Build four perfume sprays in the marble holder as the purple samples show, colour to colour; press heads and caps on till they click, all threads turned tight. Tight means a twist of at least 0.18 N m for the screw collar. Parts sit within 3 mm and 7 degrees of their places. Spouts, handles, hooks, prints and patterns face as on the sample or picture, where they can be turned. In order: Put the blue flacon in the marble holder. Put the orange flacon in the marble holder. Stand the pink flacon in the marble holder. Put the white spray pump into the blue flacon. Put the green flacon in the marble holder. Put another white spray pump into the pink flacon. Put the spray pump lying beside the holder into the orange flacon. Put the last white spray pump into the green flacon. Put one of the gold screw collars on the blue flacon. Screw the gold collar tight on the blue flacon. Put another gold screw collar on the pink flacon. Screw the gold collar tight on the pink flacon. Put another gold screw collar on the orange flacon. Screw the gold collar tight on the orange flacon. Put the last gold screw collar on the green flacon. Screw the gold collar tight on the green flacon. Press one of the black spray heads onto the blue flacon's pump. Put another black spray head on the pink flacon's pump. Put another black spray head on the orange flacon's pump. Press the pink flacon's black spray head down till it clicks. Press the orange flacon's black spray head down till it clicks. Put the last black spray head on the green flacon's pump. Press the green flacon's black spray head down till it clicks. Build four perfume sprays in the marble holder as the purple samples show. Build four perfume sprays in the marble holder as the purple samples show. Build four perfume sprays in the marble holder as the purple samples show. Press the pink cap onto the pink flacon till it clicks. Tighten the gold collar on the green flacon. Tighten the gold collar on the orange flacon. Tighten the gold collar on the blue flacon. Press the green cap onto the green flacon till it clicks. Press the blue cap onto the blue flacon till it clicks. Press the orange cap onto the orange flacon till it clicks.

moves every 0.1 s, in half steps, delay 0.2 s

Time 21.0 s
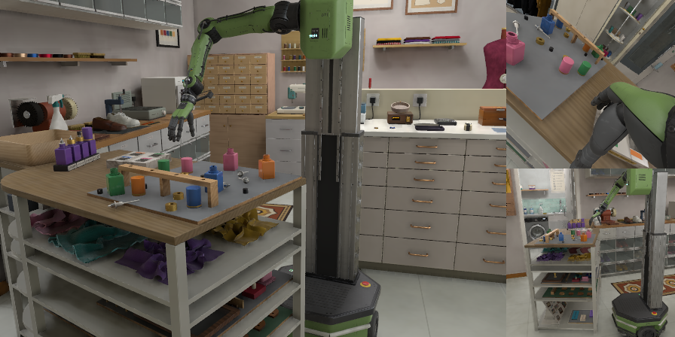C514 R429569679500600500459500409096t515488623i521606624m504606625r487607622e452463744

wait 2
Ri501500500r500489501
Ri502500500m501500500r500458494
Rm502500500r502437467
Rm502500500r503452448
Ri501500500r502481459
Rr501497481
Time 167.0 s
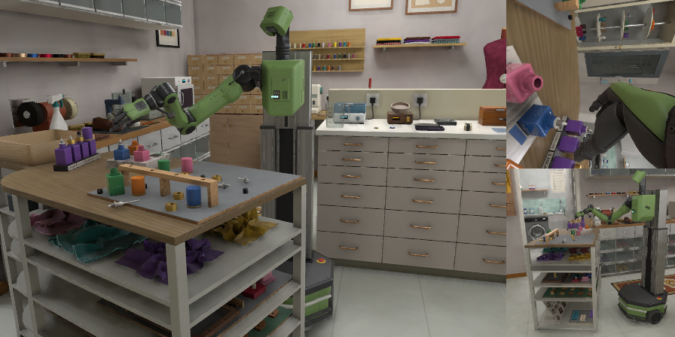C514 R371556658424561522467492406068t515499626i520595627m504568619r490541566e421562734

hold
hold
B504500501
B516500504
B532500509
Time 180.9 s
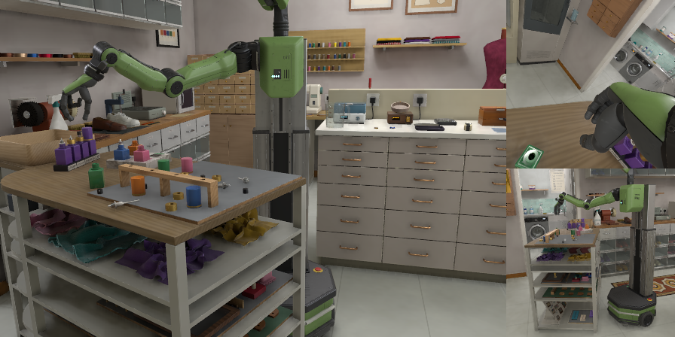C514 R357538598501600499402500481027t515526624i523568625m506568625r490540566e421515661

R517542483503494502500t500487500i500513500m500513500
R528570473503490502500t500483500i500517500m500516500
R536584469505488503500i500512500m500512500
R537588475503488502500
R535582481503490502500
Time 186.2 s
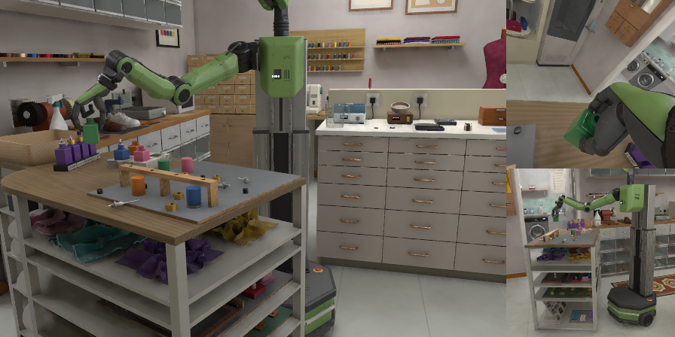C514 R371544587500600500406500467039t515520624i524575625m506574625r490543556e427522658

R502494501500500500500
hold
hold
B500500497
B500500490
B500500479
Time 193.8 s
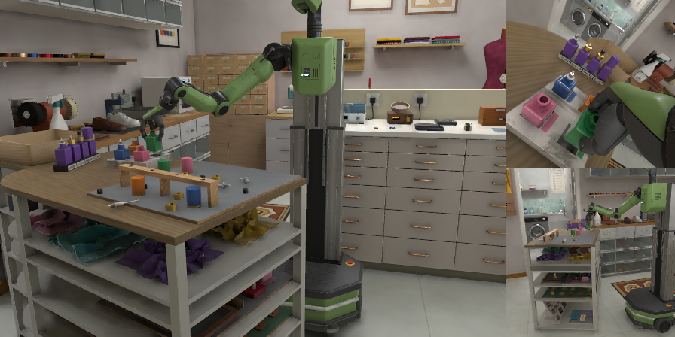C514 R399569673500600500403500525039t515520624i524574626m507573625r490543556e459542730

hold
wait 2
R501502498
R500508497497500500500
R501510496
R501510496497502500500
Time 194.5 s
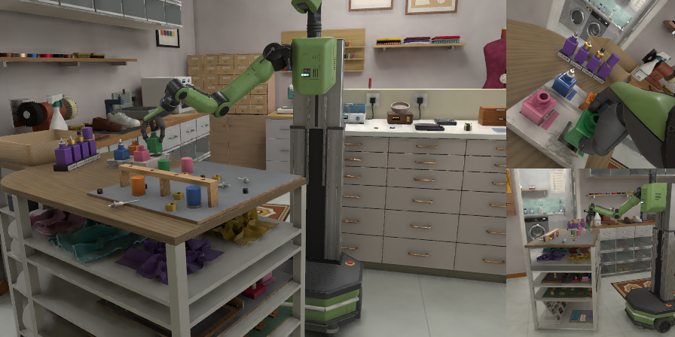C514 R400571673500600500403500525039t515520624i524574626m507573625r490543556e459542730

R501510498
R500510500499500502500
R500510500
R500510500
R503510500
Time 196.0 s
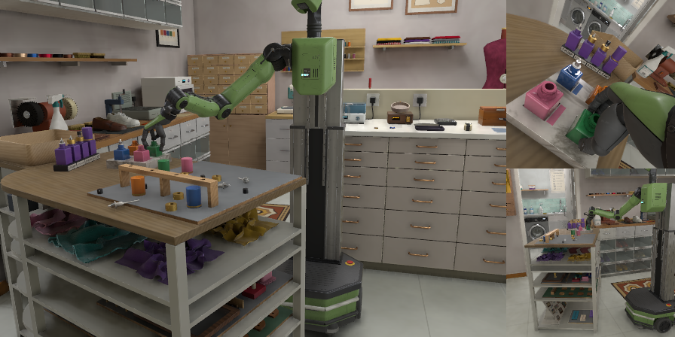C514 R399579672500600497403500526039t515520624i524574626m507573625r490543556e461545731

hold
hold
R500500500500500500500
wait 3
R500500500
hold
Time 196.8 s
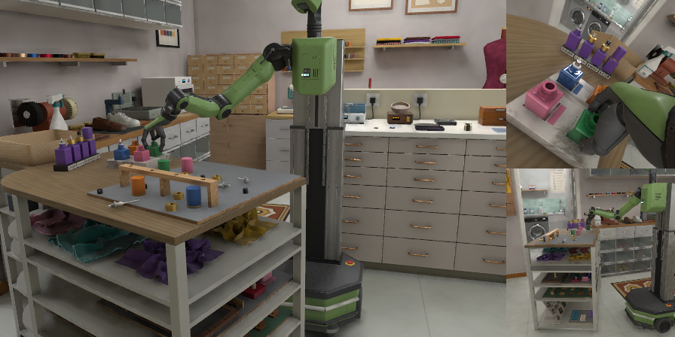C514 R399579672499600497403500525039t515520624i524574626m507573625r490543556e461545731

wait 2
Rt500514498i500493499m499494499
Rt500504500i500498500m500498500
Rt500499500i500501500m500501500
Rt500498500i500502500m500502500
Rt500497500i500503500m500503500
Rt500496500i500505500m500504500
Rt500495500i500506500m500506500r500498505
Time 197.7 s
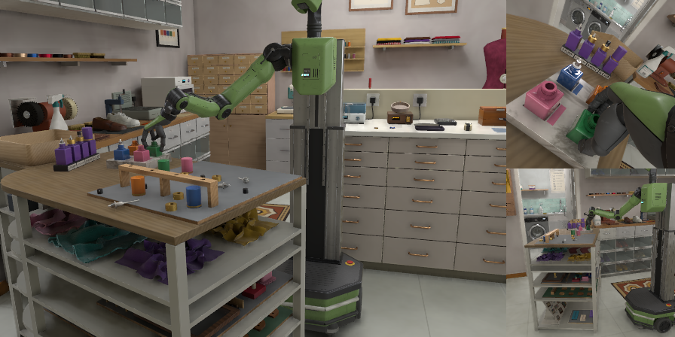C514 R399579672499600497403500525043t515517624i524576626m507575625r490543556e461545731

Ri500504500r500499505
Rr500499506
Rr500499505
Rr500499505
hold
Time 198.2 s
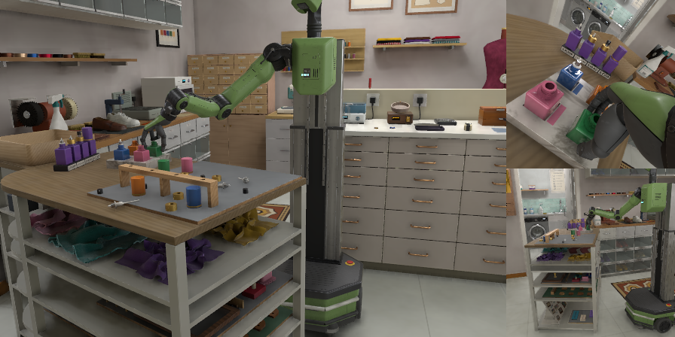C514 R399579672499600497403500525055t515512624i524582626m507581625r490541561e461545731

hold
R501484498500502500500
R501466498
R501444498502502501500
R502434501
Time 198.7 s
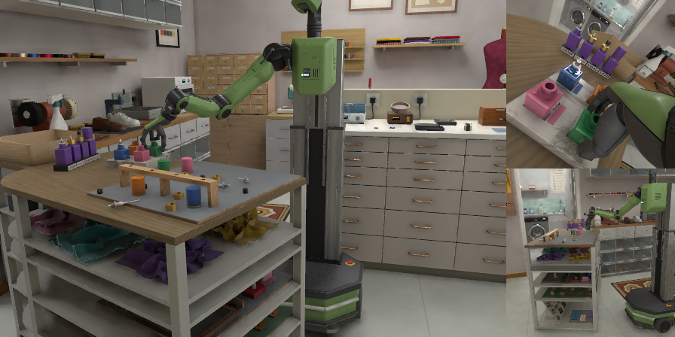C514 R399579672499600497403500526055t515512624i524582626m507582625r490540566e461545731

R502432501502502501500
R502442501
R500466500
R500486500
hold
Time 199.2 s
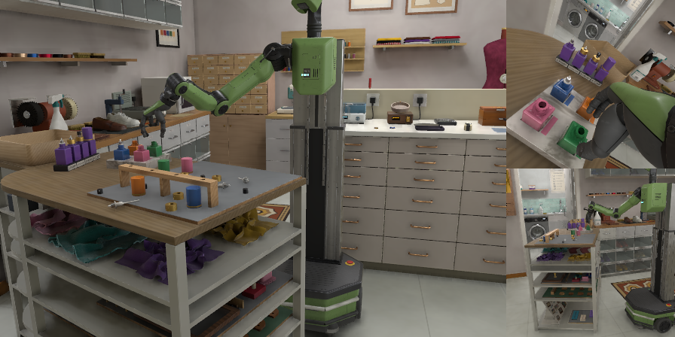C514 R400564672499600498404499527055t515512624i524582626m507582625r490540566e458540729

hold
Rt500499500i499501500
R500500500t500494501i498507501m499490497
Rt500486501i495515501m498471480
Rt500481499i493519498m499466462
Rt501483498i494514497m501477458
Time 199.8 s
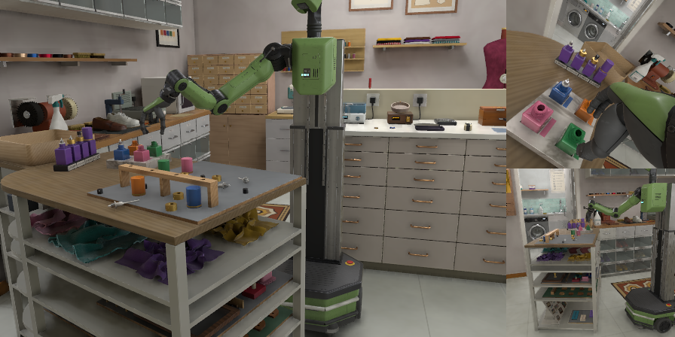C514 R400562672499600498404499527057t515510625i523585626m506579624r490540566e457539728

Rm501491473
Rt500496499m501498489
Rm501500496
Rm500500498
B500500503
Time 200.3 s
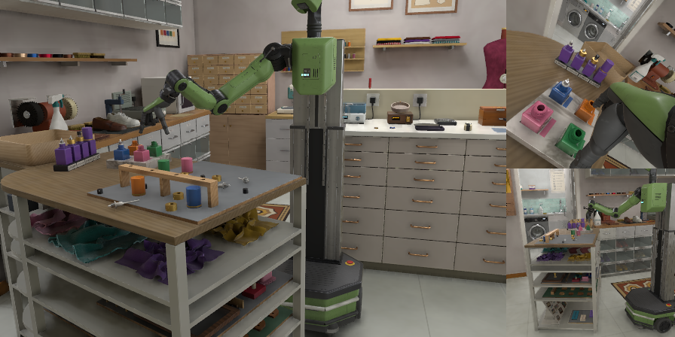C514 R400562672499600498404499527071t515488623i516604624m506543576r490540566e457539728

B500500511
B500500523
R502500497 B500500536
R502500497500500500500 B500500548
R502500497 B500500558
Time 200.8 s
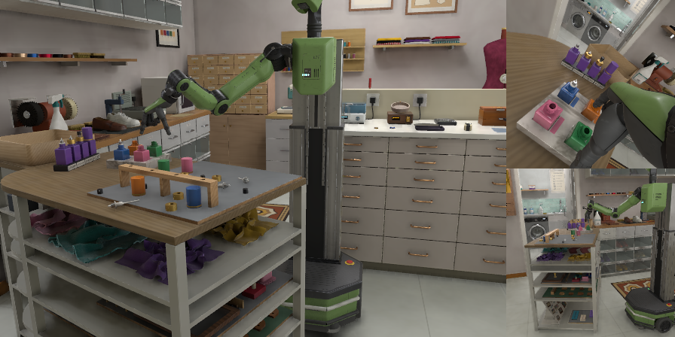C514 R403562666499600498403499523071t515488623i515604624m506543574r490540566e458539725

B500500566
B500500573
R503498500 B500500579
B500500583
B500500584
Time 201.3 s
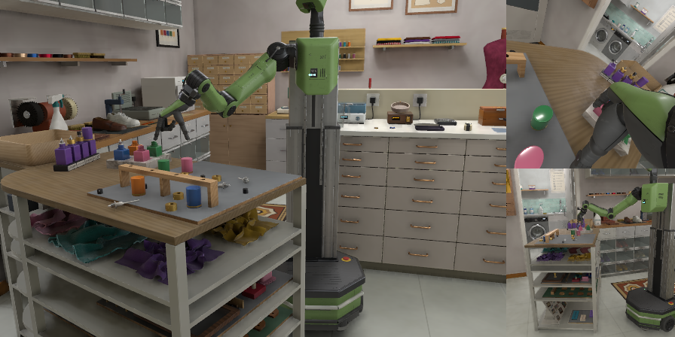C514 R428562631500600497400500501071t515488623i515604624m506543574r490540566e468539703

R503500500500500500500 B500500582
B500500580
R500500500 B500500575
B500500569
B500500561
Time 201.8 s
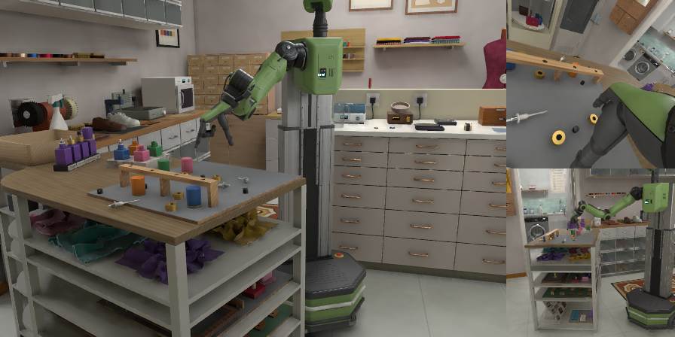C514 R471562595501600498404500472071t515488623i515604624m506543574r490540566e488539676

B500500551
R499500502 B500500540
B500500528
R497500500 B500500515
R497498500 B502500504
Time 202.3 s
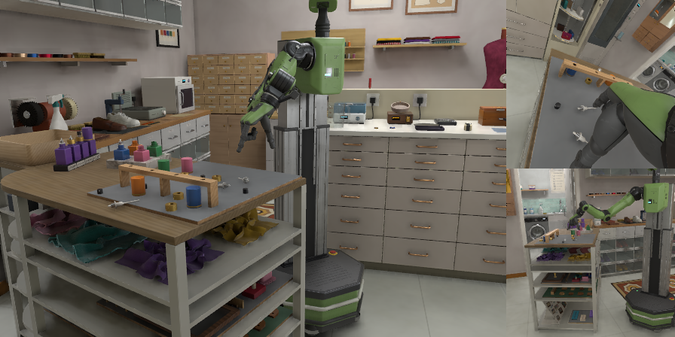C514 R503562580501600498411500455071t515488623i515604624m506543574r490540566e506539661

R497498500500500500500 B508500499
B516500499
B526500500
B535500500
B543500500
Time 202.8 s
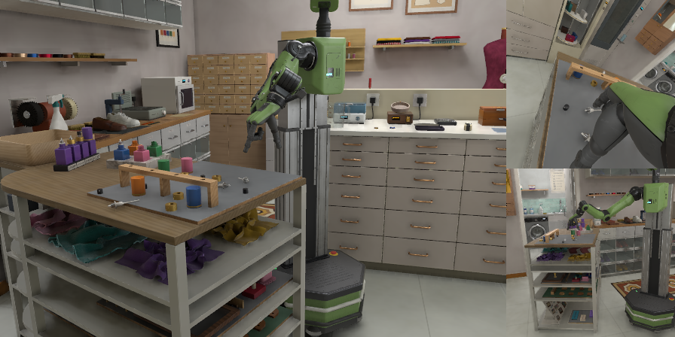C514 R506561576501600497411499454071t515488623i515604624m506543574r490540566e510539657

B550500499
B557500499
B563500499
B567500500
B570500500
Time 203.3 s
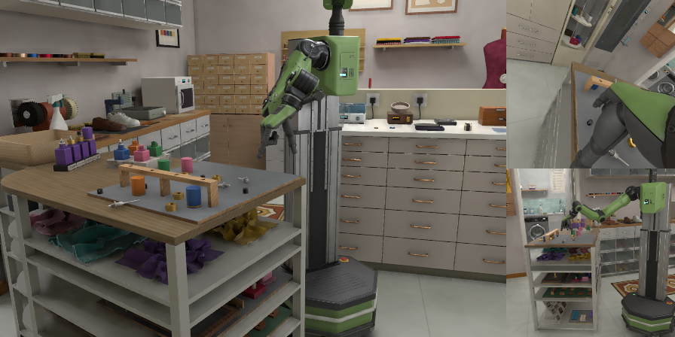C514 R518562554501600498411499454071t515488623i515604624m506543574r490540566e520539637

B573500500
B575500499
B575500499
B575500499
B572500500
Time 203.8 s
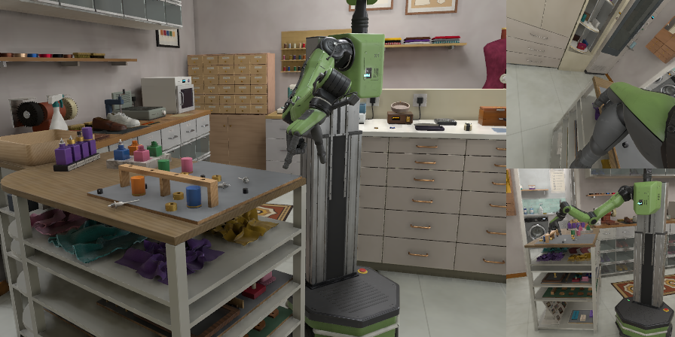C514 R535562521501600498411499454071t515488623i515604624m506543574r490540566e537539605

B569500500
B565500500
B560500500
B554500500
B546500500
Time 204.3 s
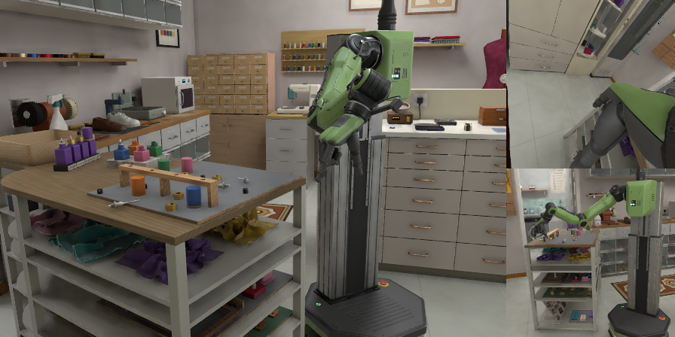C514 R551562489501600498411499454071t515488623i515604624m506543574r490540566e553539573

B539500499
B531500499
B522500500
B513500500
B505500499
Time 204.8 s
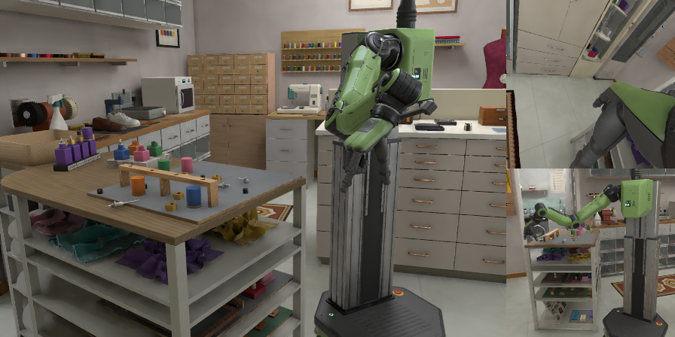C514 R560562471500600498411499454071t515488623i515604624m506543574r490540566e563539553

B504500494
B508500486
B516500476
R501504496 B522499467
B527499458
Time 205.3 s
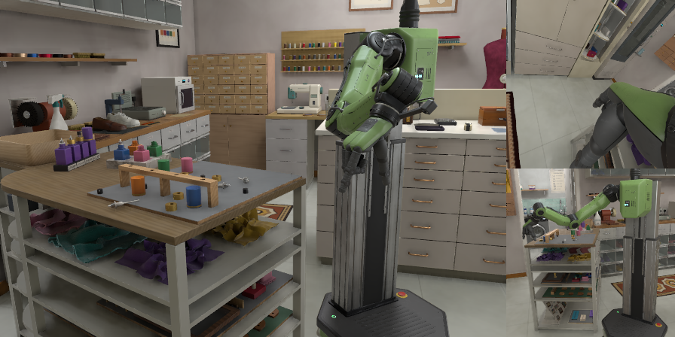C514 R557561470501600497410499456071t515488623i515604624m506543574r490540566e564539549

B532499450
R496498502500502500500 B537498444
B542498436
B546497430
B549497427
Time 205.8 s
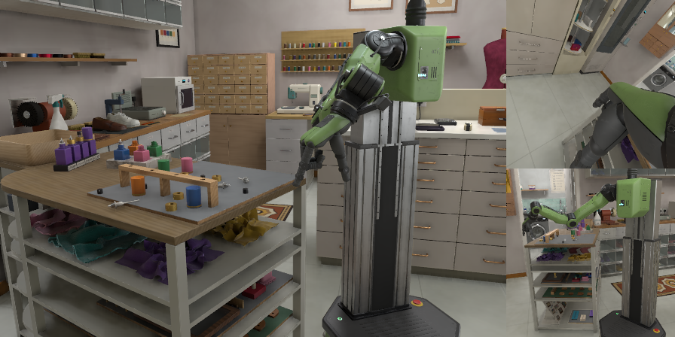C514 R532559474500600496404499473071t515488623i515604624m506543574r490540566e555539547

B552496421
B554496418
B555496414
R505506472 B556495413
R507506466 B557495412
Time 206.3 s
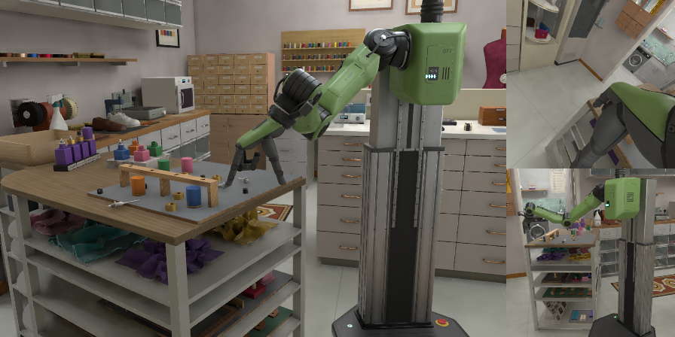C514 R497561480500600497400500499071t515488623i515604624m506543574r490540566e539539546

B557495413
B557496415
B556496415
B555495416
B551496421
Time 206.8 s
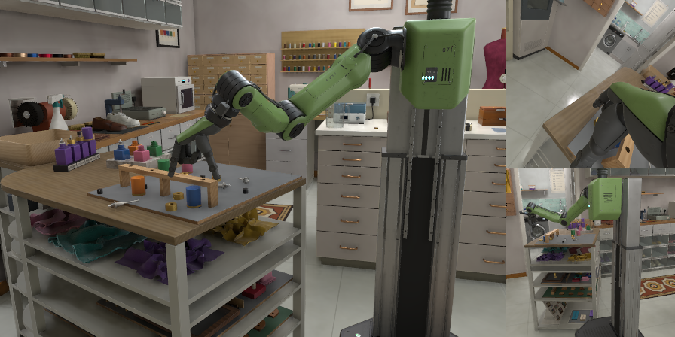C514 R461561500499600498405500530071t515488623i515604624m506543574r490540566e522539550

B548496429
B544497435
B540497440
R533472477 B534497447
B529498455
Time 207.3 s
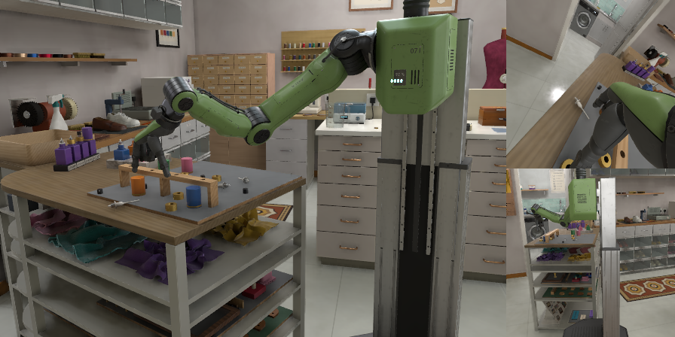C514 R431565524500600498416501554071t515488623i515604624m506543574r490540566e508540559

B525498464
B520499472
R479508481 B515499479
R488504486500500500500 B508499488
R499496480 B505499494
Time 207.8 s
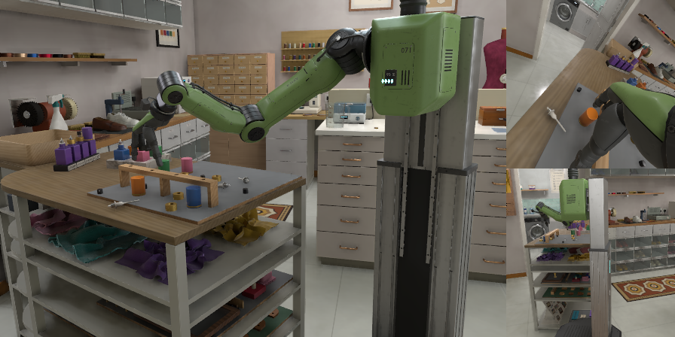C514 R425562539498600499424500566071t515488623i515604624m506543574r490540566e502541566

B511499498
B525499499
B541499501
B553499505
B560500506
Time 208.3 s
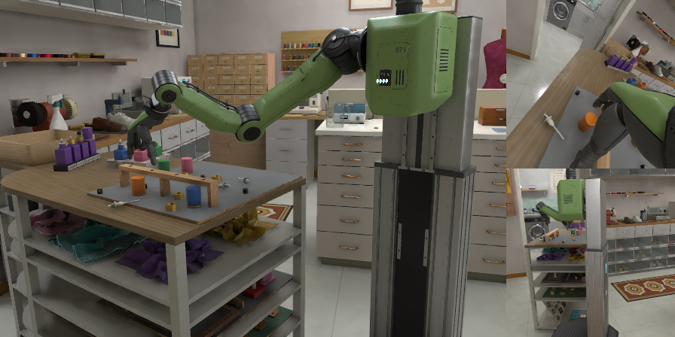C514 R421561539498600498426500567071t515488623i515604624m506543574r490540566e498541564

B565500508
B562500506
B555500504
R510494507 B545501505
B533501506
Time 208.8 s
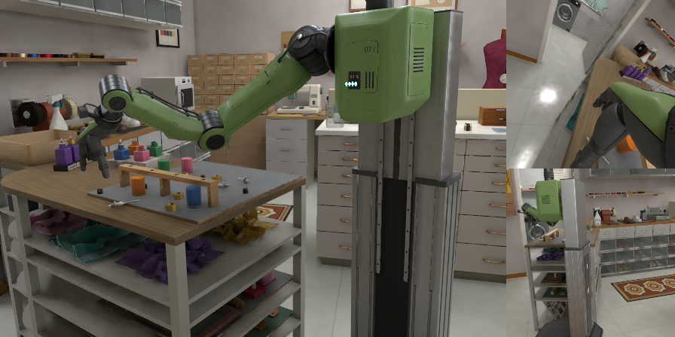C514 R397562513498600499426500567071t515488623i515604624m506543574r490540566e478541542

B518501503
B505501504
B499501509
B499501513
B500501509
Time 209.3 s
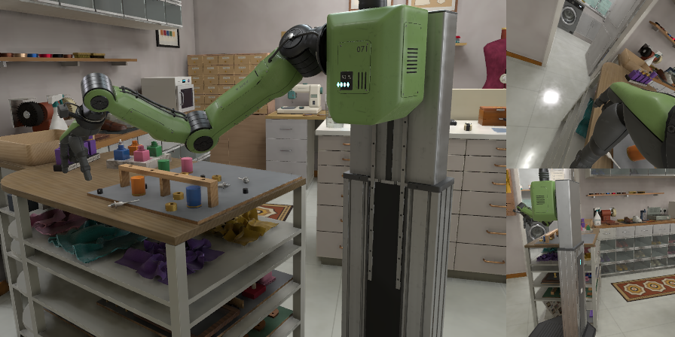C514 R392561504498600498425500566071t515488623i515604624m506543574r490540566e468541529

hold
hold
hold
hold
hold
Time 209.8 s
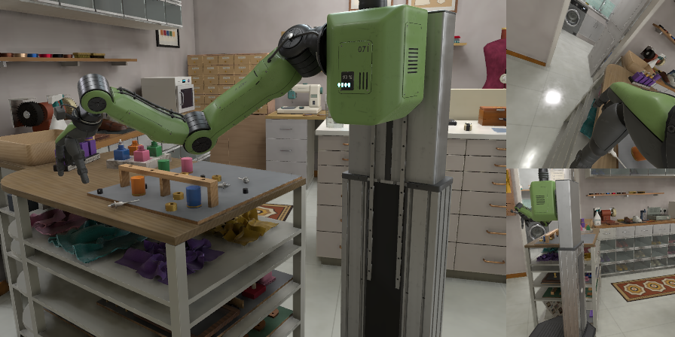C514 R392562499498600498423500564071t515488623i515604624m506543574r490540566e467541526

hold
hold
R503512495506504499500t500503501i500497501 B500500500
R509524516511508495500t500511501i500488501
R513536541517512493500t500511501
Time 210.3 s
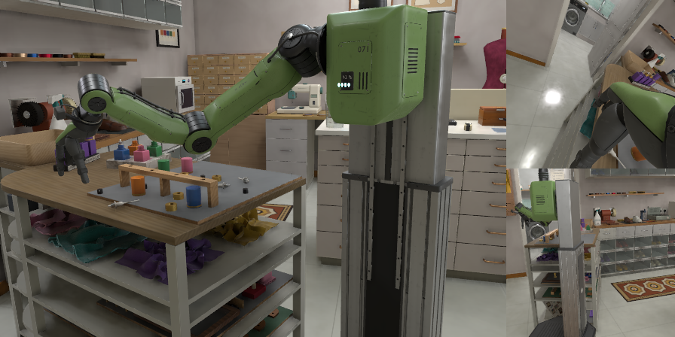C514 R392562500498600498423500564071t515488623i515604624m506543574r490540566e467541527

R519542557521514490500t500512500i500489500
R525548569522516489500t500511500i500489500
R527548570524518487500t500512500i500488500
R526546564521520488500t500512500i500490500
R523542555517520490500t500511500i500489500
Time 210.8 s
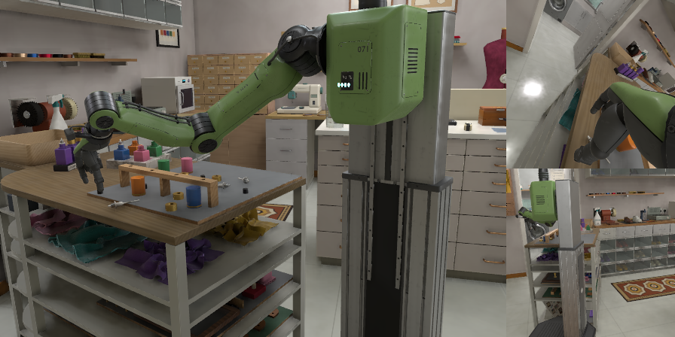C514 R398572517507599513431495572043t515506624i515585626m506543574r490540566e470542535

R520538541511520491500t500510500i500489500
R515532528509520491500t500509500i500494500
R511524515505516493500t500499500
R507516507502512497500t500504499i500492498m500500499r500500499
R504508501501506498500t500503500i499498500m500501500r500500501
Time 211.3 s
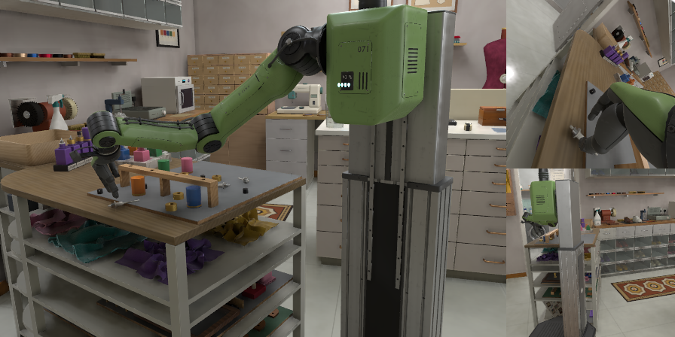C514 R404581531519596522444493582020t515522625i516570626m506543574r490540566e472543541

Rt500505499i500496499r500499500
Rt501511498i501490498m500500498r500500498
Rt500502500i500498500m500499500r500500499
Rt500506499i500495499m500500499r500501499
Rt499496501i499507501m500500502r500500502
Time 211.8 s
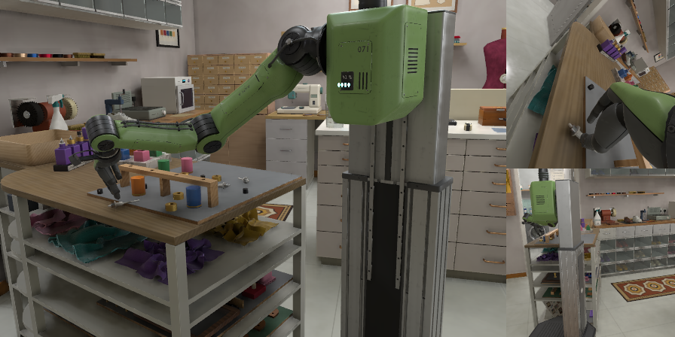C514 R404583532521595522447493584008t516530623i516561624m506544573r490540565e472544540

R499500492
R500500490m500500501r500500501
R500502490
hold
hold
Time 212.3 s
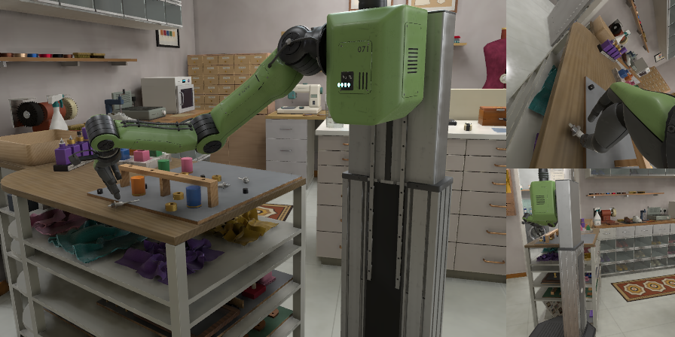C514 R404583531521595521447493584014t515526624i515567625m506543575r490540566e472544540

hold
R499498492
R499486492e489478488
R500470493e489462488
R499454494e490448490
R502448494e488444489
R502448494e488444489
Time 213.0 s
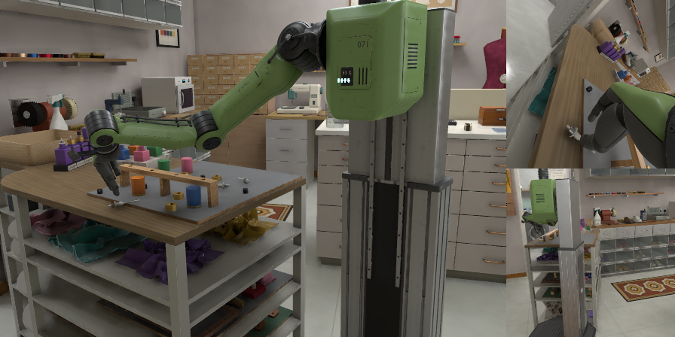C514 R404579531520596521446493584015t515526624i515567625m506543574r490540566e472541540

R503454495e491446489
R503456495501502498500e491446489
R503460495e491446489
R503470495e492452487
hold
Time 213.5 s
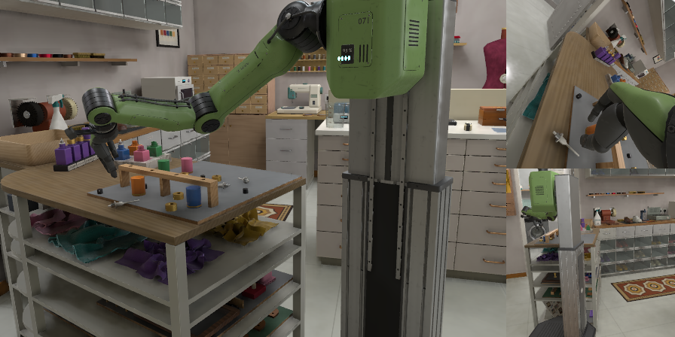C514 R404566531520596521446493584015t515526624i515567625m506543574r490540566e472529540

R502498494
hold
hold
hold
R499518494498504499500
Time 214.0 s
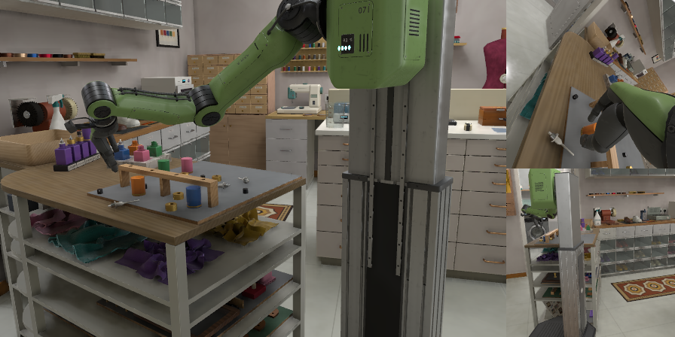C514 R404564531521596521447493584015t515526624i515567625m506543574r490540566e472525540

R496538495497508498500
R496556495496508499500
R498560499496508499500
R503558500496508499500
R506550499496506499500
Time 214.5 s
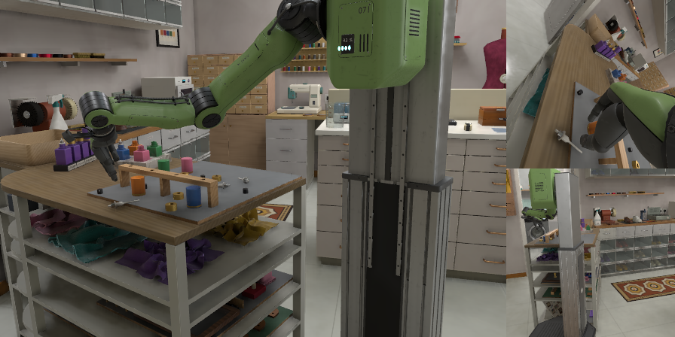C514 R404572531523596518451496587015t515526624i515567625m506543574r490540566e473526537

R506538499
R506528499497502500500
R506516499
R504504498500500500500
hold
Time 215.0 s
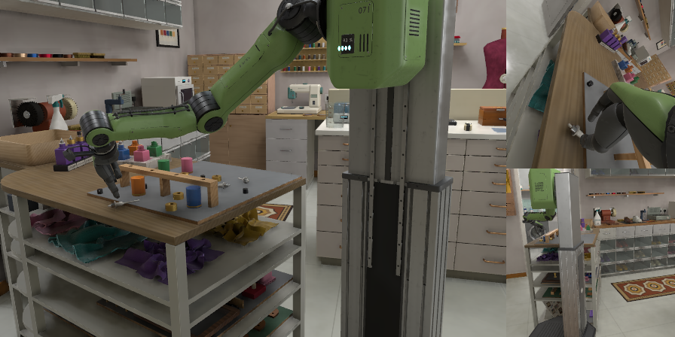C514 R404583532525596514455499589015t515526624i515567625m506543574r490540566e474528534

hold
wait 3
R504496501
hold
hold
hold
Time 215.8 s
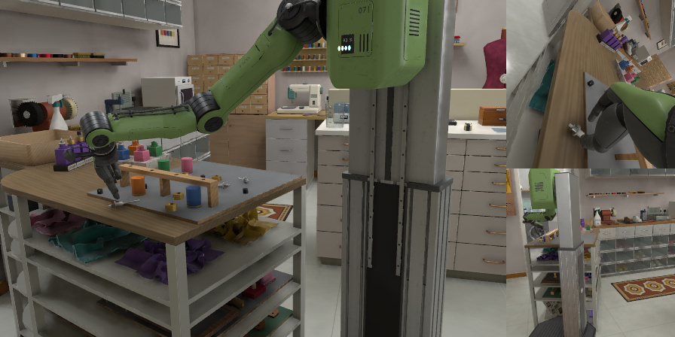C514 R404583532525596514454499589015t515526624i515567625m506543574r490540566e474528534

R502510497497500500500
R498520496
R496526495494500501500
R498526496494500501500
R502524497
R504518498496498502500
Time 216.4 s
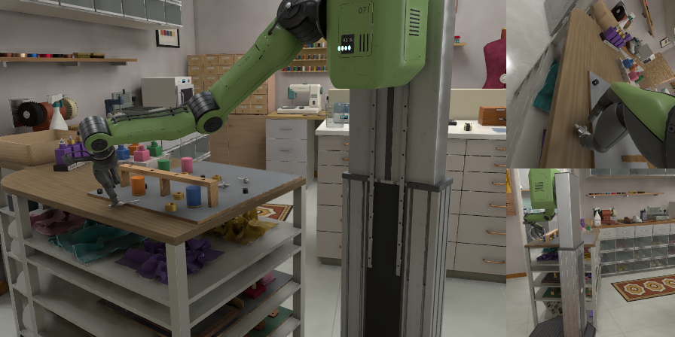C514 R403587532525596512454501589015t515526624i515567625m506543574r490540566e474528533

R506508499
hold
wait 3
R509498501500500500500
hold
Ri499501500
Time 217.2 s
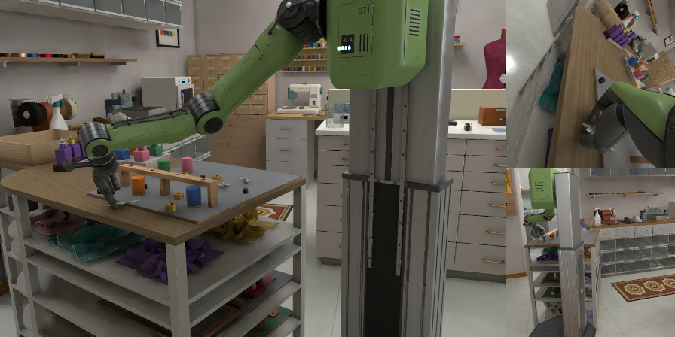C514 R402590531524597510454502589015t515526624i515567625m506543574r490540566e474529531

Ri499501501
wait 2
R509498501t501504500i501494500
hold
Rt500504500i501492499
R506498499500500500500t500504500i501493499
Ri501494500
Rt500504500i500495500
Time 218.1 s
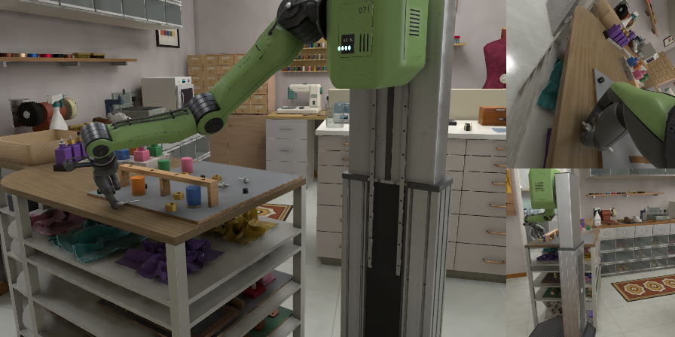C514 R403590531524597510454502589008t515530624i516562626m506543574r490540566e474529532

R507498500t499504500i500495500
Rt499500500i500498499
Rt501504499i501494498m500500499r500500499
Rt502509497i502490496m500500497r500500497
Rt502512496i502489496
